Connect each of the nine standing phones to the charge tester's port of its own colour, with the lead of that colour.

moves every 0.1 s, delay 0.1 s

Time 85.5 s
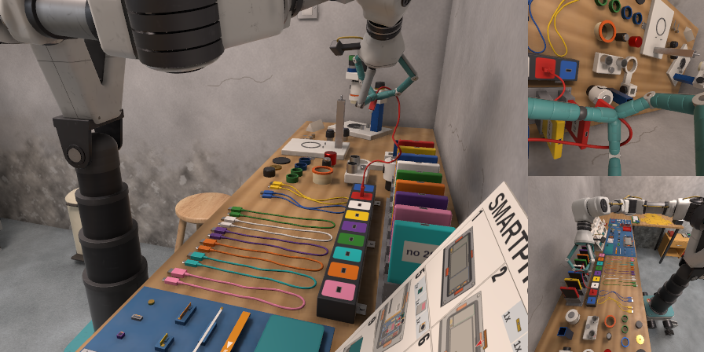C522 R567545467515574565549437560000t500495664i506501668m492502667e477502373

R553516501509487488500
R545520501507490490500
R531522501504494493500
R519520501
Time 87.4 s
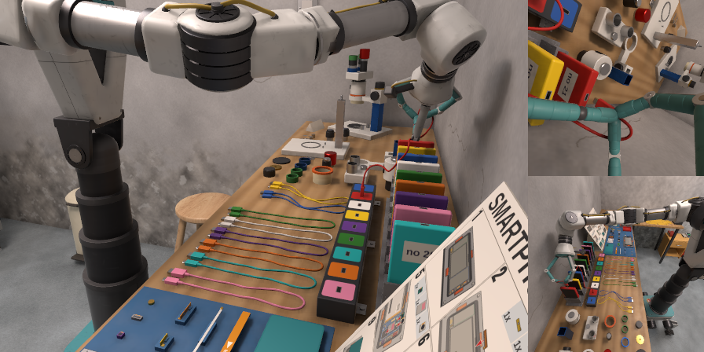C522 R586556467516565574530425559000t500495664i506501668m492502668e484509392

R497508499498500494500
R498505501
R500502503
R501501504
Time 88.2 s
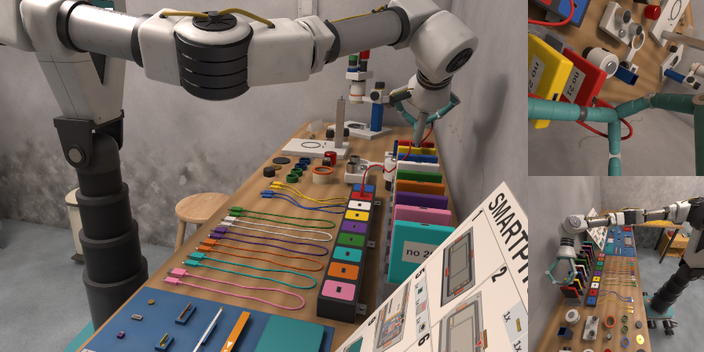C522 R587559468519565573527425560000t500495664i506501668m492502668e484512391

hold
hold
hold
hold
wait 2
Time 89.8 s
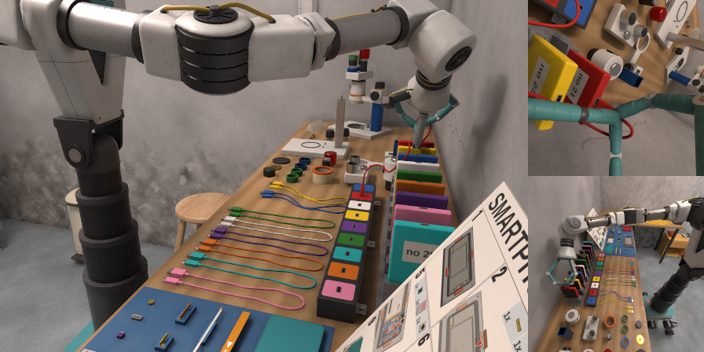C522 R586561467518569570527428564000t500497662i506502668m493503667e484510391

R497505495497500501500
R498508496
R498510498
R499511500
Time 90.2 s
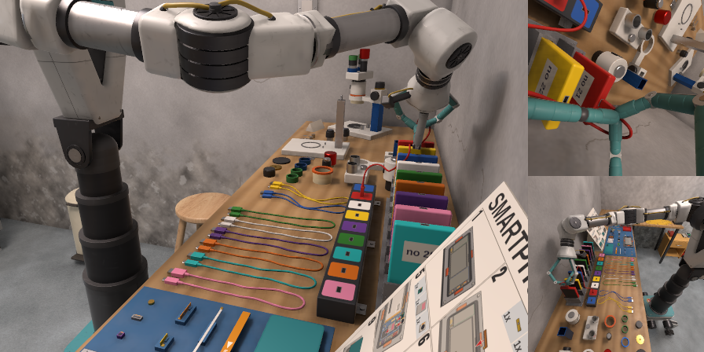C522 R586562466518570569527429565000t500498662i506502668m493503667e484510391

R498512500t500510494
R498512500
R498512500
hold
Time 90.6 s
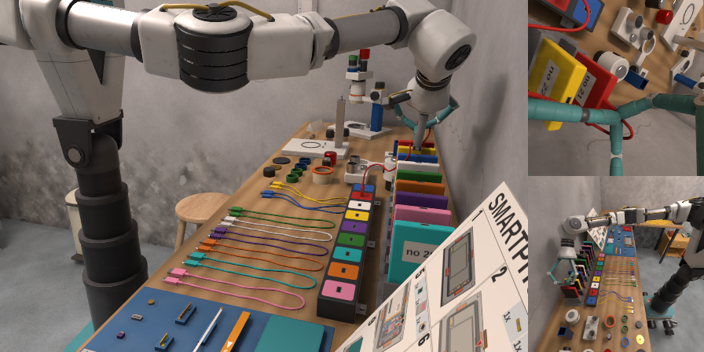C522 R586562466518570569527429566000t500499662i506504667m493505667e484510391

hold
hold
R498505501t500508495i477486485
R498499501t500503498i483490489m515490490
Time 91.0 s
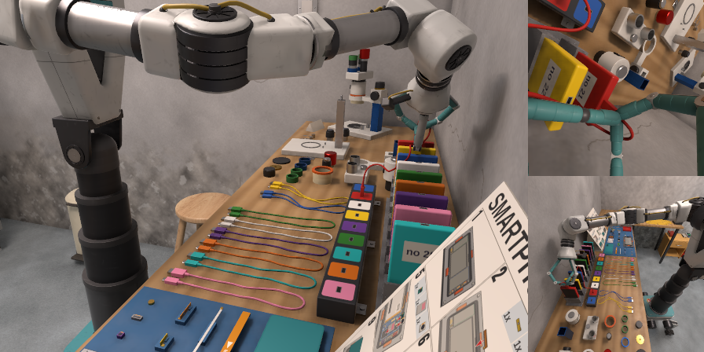C522 R586562466518571568527430566000t500499662i506504667m493505667e484510391

Rt500495502i495497496m504497496
R498499501t500489505i504503500m496502500
Rt500490505i506505500m495504500
Ri507505501m495504501
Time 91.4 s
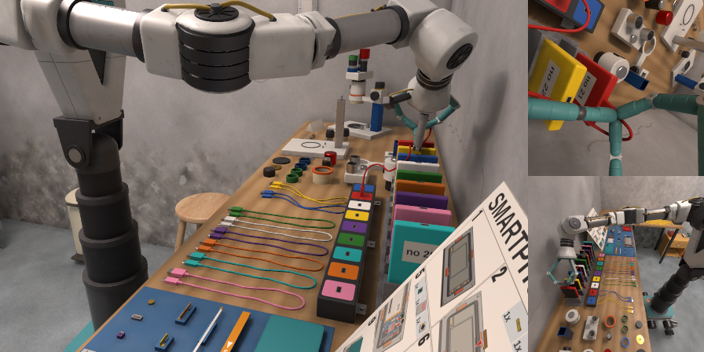C522 R586562466518571568527430566011t500488667i510506667m490506667e484510391

Ri504502500
Ri501500500m499500500
Rt500499500i499499500
R498497500t500497500i501500500m499500500
R497489493
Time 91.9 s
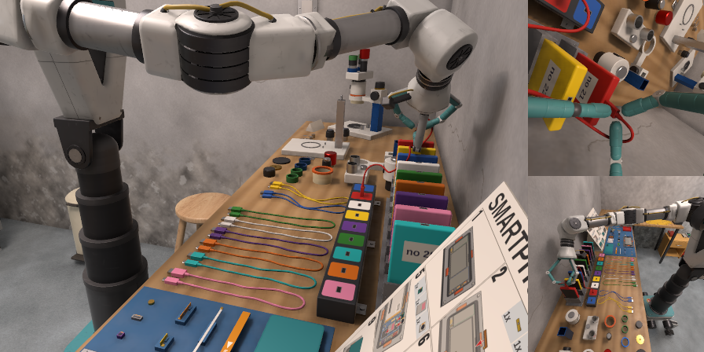C522 R586562465518571568527430566015t500486667i512507668m488507667e484510390

R494478486500501500500i501501500
R488469483499504503500
R481467485497507505500
R476474495495511509500e492480475
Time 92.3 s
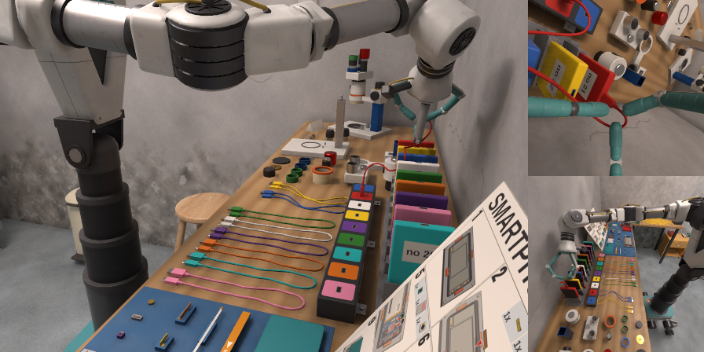C522 R583554460519572567532431565018t500484667i513508668m487507667e481507383

R473484505493514512500t500503500i498499500m502499500
R472492514493516513500t500503498i497498498m503498498
R471496517492516513500t500509495i489494494m511494494
R471498518492517514500t500502499i498499499m502499499
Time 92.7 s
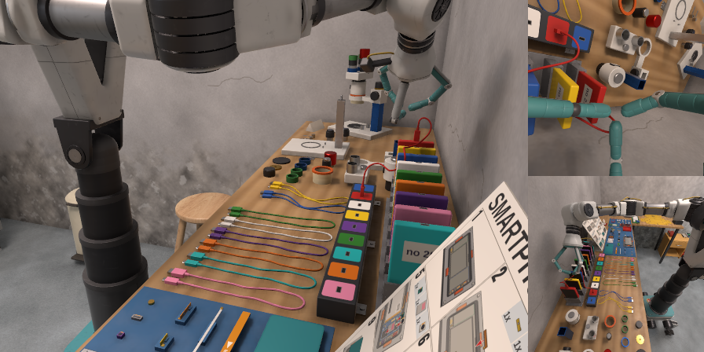C522 R574550462519580557552442563009t500489665i509505665m491505665e479500377

R471498518492517514500t500506498i493496497m507496497
R471500519493517514500t500496504i505503504m495503504
R471501519493517514500i504502503e504484507
R471502520493517514500
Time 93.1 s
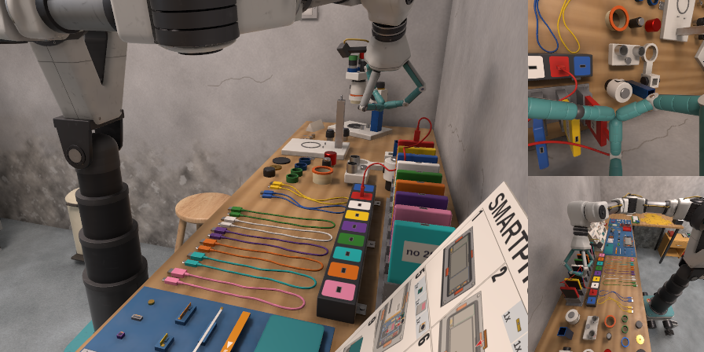C522 R564551467516587547572458555008t500489667i509505667m491505666e480495377

R471503520492517514500
R471506520492517514500
R471508520492517513500
R470511520492517513500
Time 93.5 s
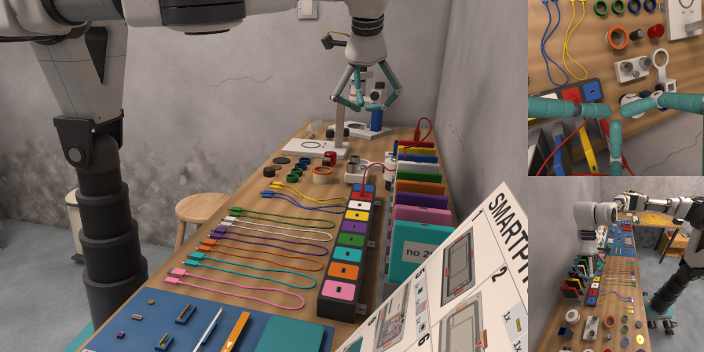C522 R554553473509593536588475541012t500488668i511506667m489506667e482490382

R470514520492517514500e507492518
R470516520492517514500
R469520520493517514500
R468524521493517514500
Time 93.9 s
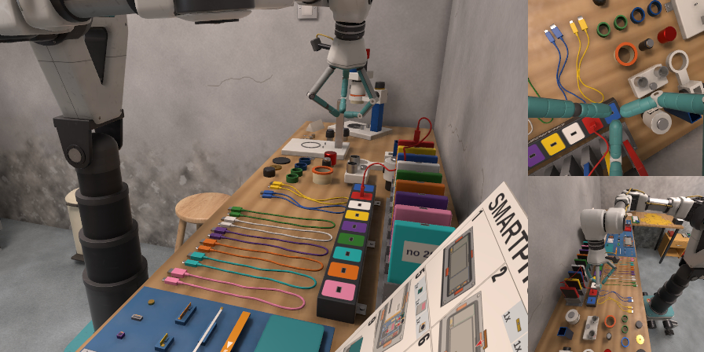C522 R543559479500597526597493524012t500488668i511506667m489506667e485488389

R468527521492517514500
R468531521492517514500
R468534522492517513500
R468537522493517513500
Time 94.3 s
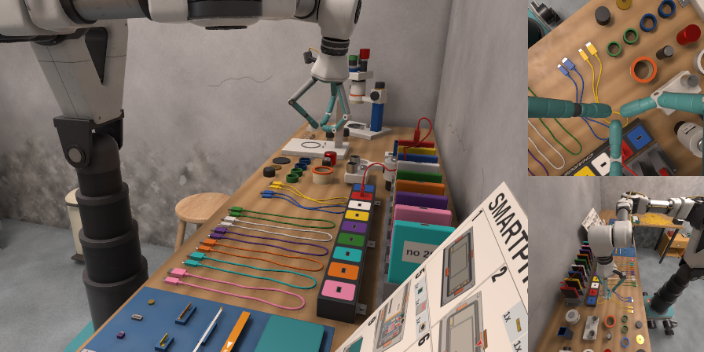C522 R530571486487598518599513501012t500488668i511506667m489506667e487492397

R467539522493517513500e506517524
R466541522492517514500
R467543522492517513500
R470542520494514511500
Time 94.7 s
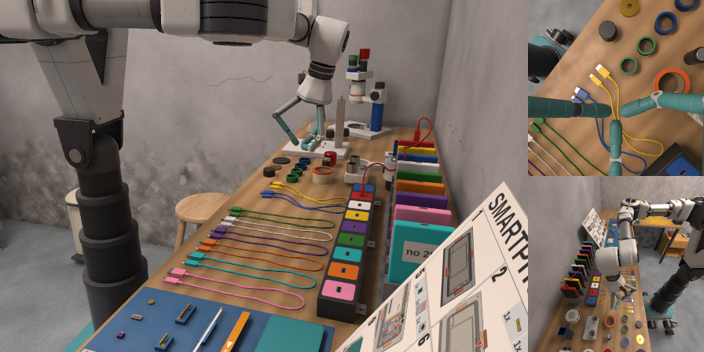C522 R519584492476596513595526482012t500488668i511506667m489506667e489498405

R475540517495511509500
R481533512497508506500
R486525509498506504500
R491516506
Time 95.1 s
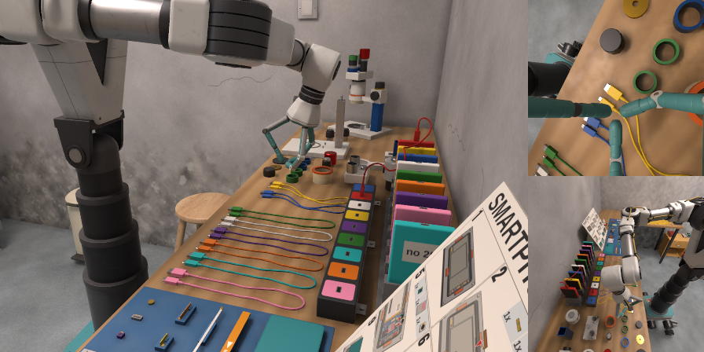C522 R511597497469594512589534469012t500488668i511506667m489506667e489506411

R494510504499502501500
hold
hold
R499500501
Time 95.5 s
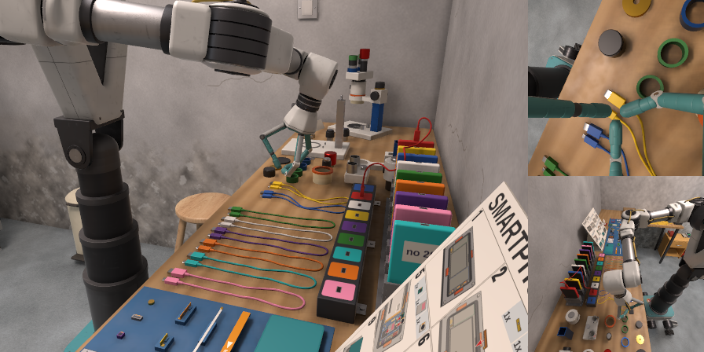C522 R510599497468594512588534468012t500488668i511506667m489506667e489508411

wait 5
R500499501
hold
hold
hold
R502500498497500494500e501491499
R504502495495500488500
R506503494494500483500
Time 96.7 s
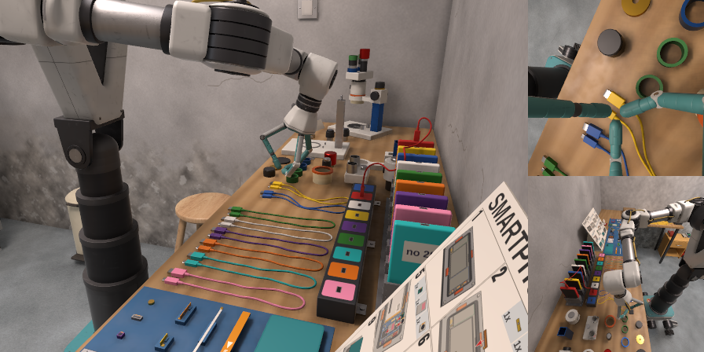C522 R511599497471595510590530468012t500488668i511506667m489506667e489505411

R506505493493500482500
R507505493493500481500
R507505494493500481500
R507504494493500481500
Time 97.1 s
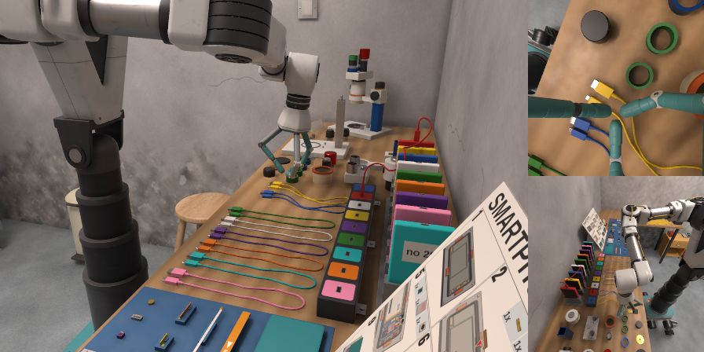C522 R515601494492600502594508466012t500488668i511506668m489506667e490501410

R507505494493500481500e501489504
R507507494493500481500e501491506
R506510494494500482500e501496508
R504513496496500487500
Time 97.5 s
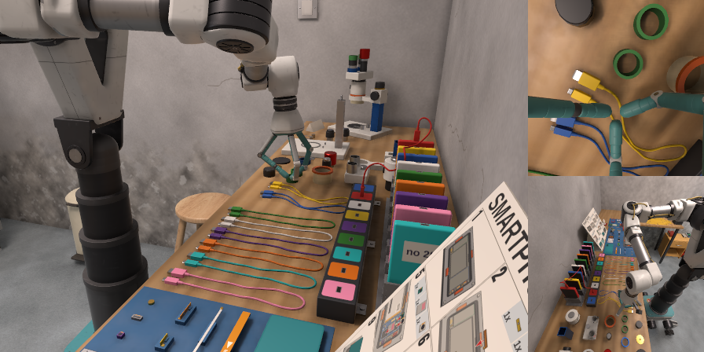C522 R519603490514599494593484466012t500488668i511506668m489506667e490498412

R503514498497500492500
R501514499499500496500
R500512499
R498507496
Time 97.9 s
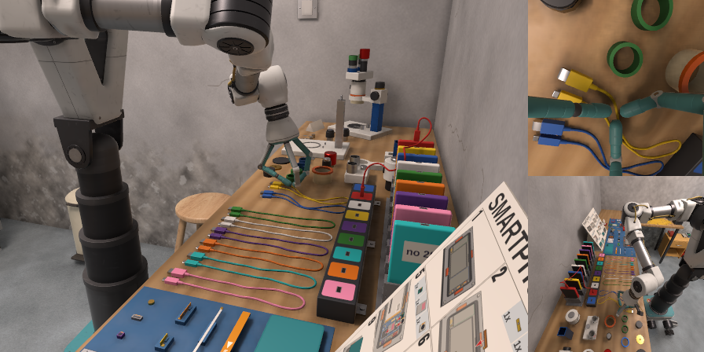C522 R521608489524597491591474467012t500488668i511506668m489506667e490500413

R496503492
R495500489
R495499488
R496496492
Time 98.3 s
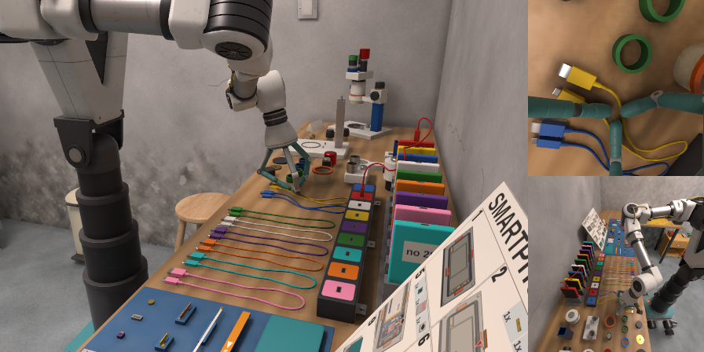C522 R520609486524597491591474467011t500488667i511506668m489506667e490500410

R499492498
R502491509e502493509
R505492519
R507494525499499500500
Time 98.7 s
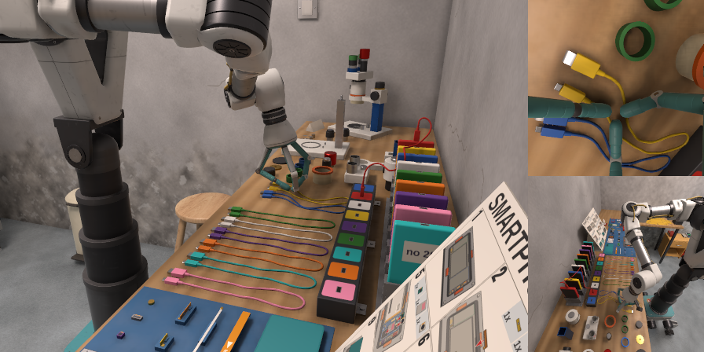C522 R520607486524597491591474467012t500488668i511506668m489506667e490499411

R508495526
R507499521500499500500
R504505515
R502509508
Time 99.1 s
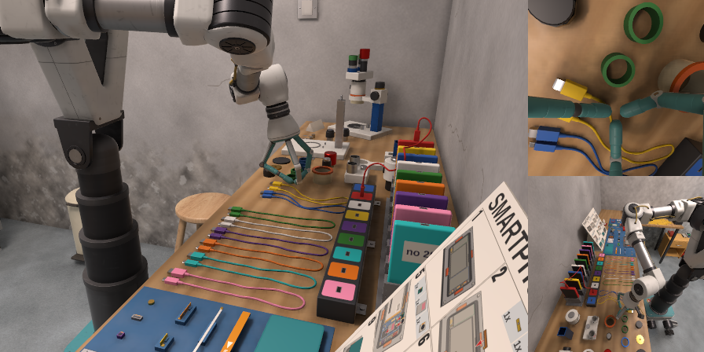C522 R523606494524597491591474468012t500488668i511506668m489506667e491500418

R500510503
R498506497
R496502492
R495500488
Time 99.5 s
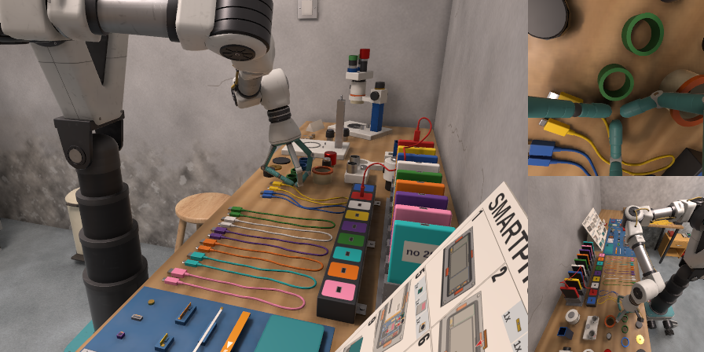C522 R523609494524597491591474468011t500488667i511506668m489506667e490502417

R495499488
R497496492e500494494
R498493497
R499493500
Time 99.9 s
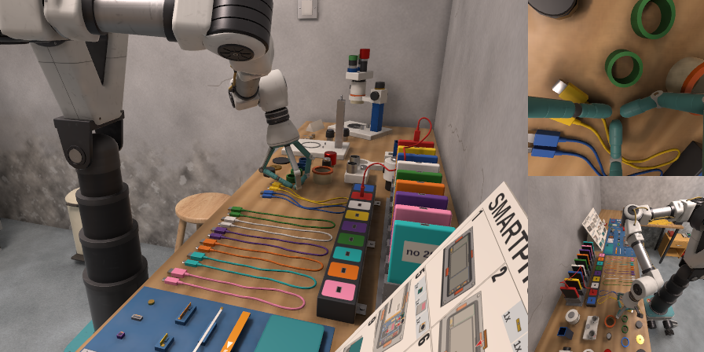C522 R522609490524597492591474468012t500488668i511506668m489506667e490500414

R499495501
hold
hold
hold
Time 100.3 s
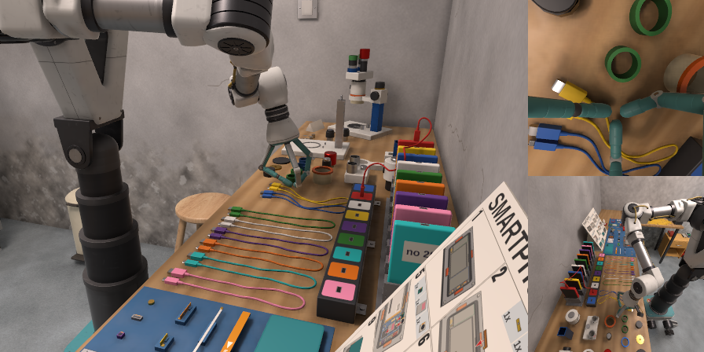C522 R522607490524597492591474468012t500488668i511506668m489506667e490499414

R498490502501500502500t500497500i502502500m498502500
R496482502502500506500i503502500m497502500
R494480502504500512500
R492485502505500517500
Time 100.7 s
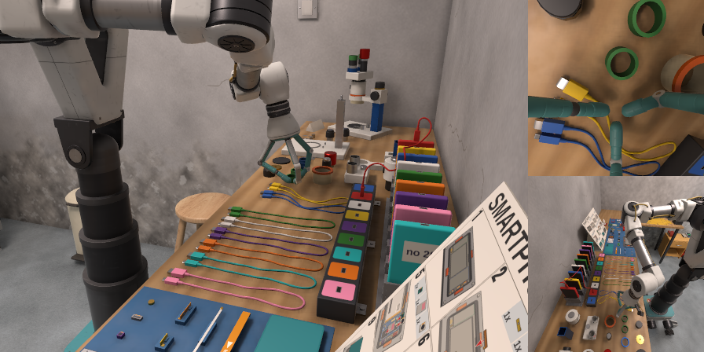C522 R520603491518598494593481467018t500485668i513508668m487508667e490497412

R490489503506500520500
R489492504507500521500t500503500i498498500m502498500
R489493504508500521500t500503498i497498498m503498498
R489494503508500521500t500509495i490494494m510494494e499512496
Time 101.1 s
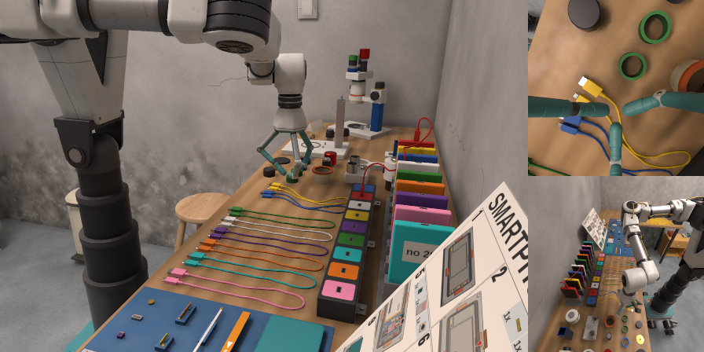C522 R515600492491600503594509467013t500487667i511506667m489506666e490499409

R490495504507500520500t500502499i498499499m502499499
R491495504506500517500t500506497i493496497m507496497
R492497503505500513500t500496503i504503504m496503504
R494497502503500510500
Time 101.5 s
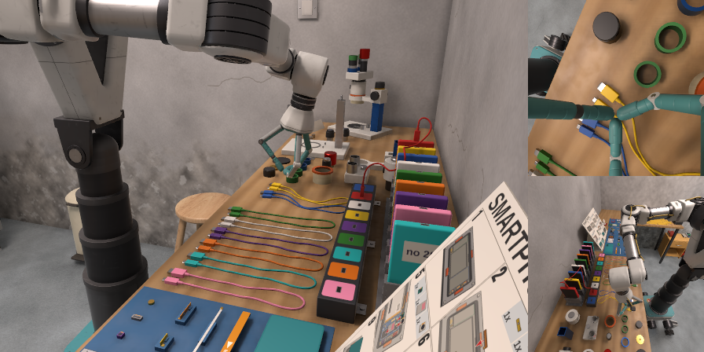C522 R511599494474596509591528468001t500492664i506503664m494503664e489503408

R496498501502500507500i505503503
Rm498501501
R498499502500500502500
hold
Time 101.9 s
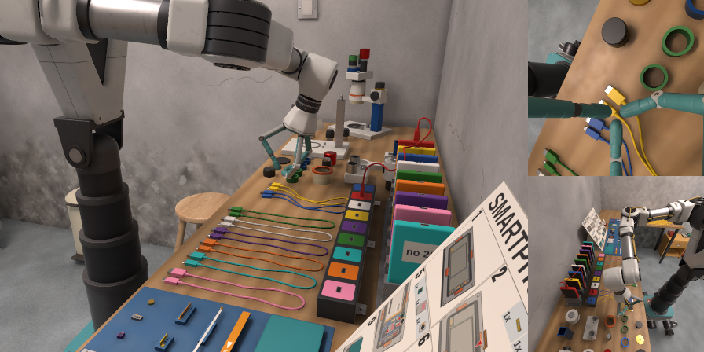C522 R510598494468594511589534469012t500488667i511506667m490506667e489505409

R499499501
hold
hold
R501510502500507500500
R503520503501512499500
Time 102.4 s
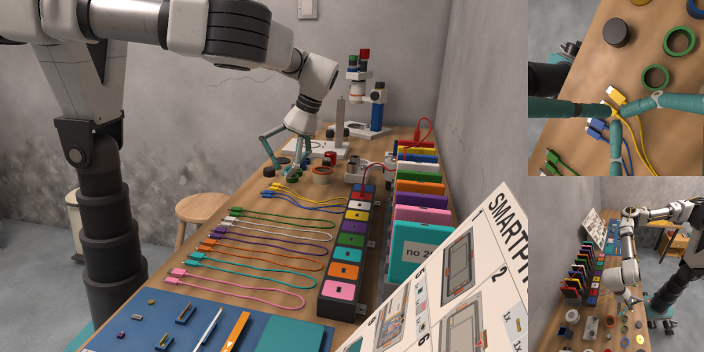C522 R510598494468594511588534468012t500488667i511506667m490506667e489505409

R503525503501511500500
R502522502500507499500
R500515502
R497509502
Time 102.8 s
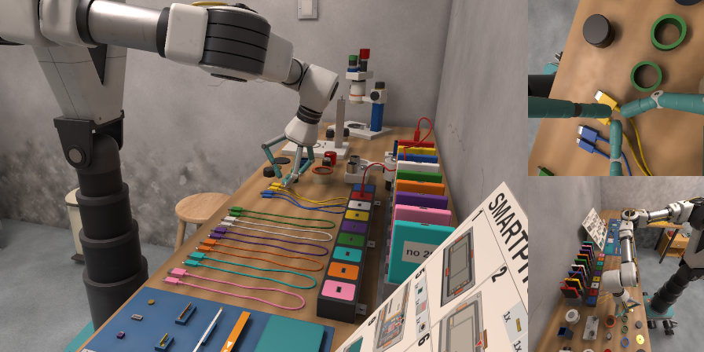C522 R511606495469594515584534459012t500488667i511506667m489506667e488510408

R496504502
R496503502500500500500
R497504502
R498506502e500502503
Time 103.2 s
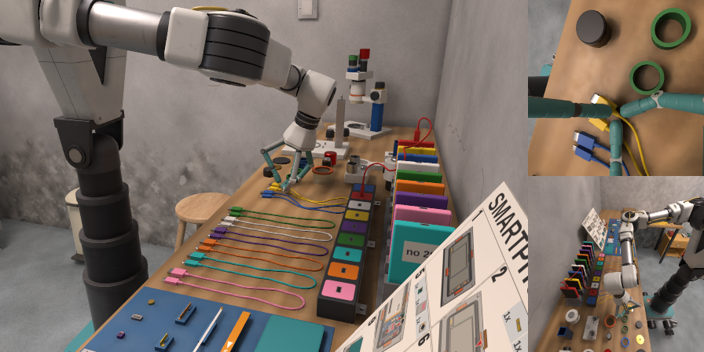C522 R510608495470594515584534458012t500488667i511506667m489506667e488511408

R499508502e500502504
R499509501
Rt500500502
hold
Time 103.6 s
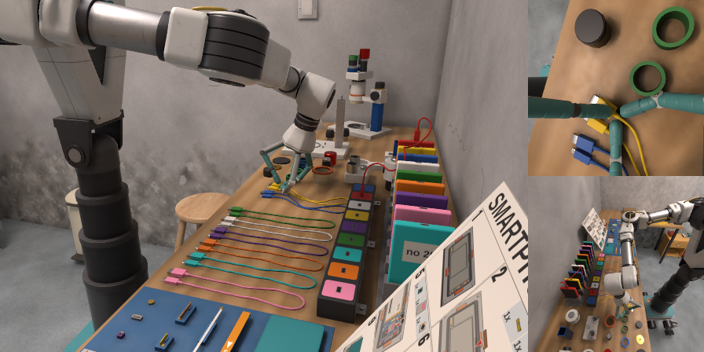C522 R510609495470594516584534458012t500487666i511506667m489506666e488511409

R499508501t500500503
hold
Ri500501502m500501502
Rt500500504
Rt500503502i496498501m504498501
hold
